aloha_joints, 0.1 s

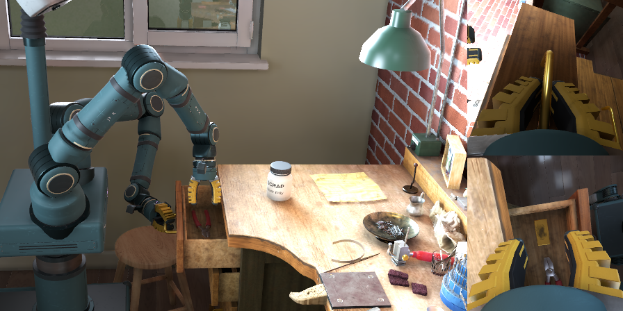R joints -21 39 -1 115 -47 54 -30, 472 -97 187, -1 -34 -94, -100 5 0, 43. L joints 46 78 14 132 -80 -55 54, 373 27 41, 50 -86 -8, -14 0 -99, 7. Torso joints 96. Camera 273 -1744 1075, 15 90 -41, 99 -15 5
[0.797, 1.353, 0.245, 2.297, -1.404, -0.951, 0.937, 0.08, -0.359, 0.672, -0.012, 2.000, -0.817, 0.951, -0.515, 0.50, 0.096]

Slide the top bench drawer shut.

[0.752, 1.335, 0.301, 2.200, -1.392, -0.915, 1.054, 0.01, -0.299, 0.575, -0.019, 1.994, -0.803, 1.002, -0.634, 0.48, 0.096]
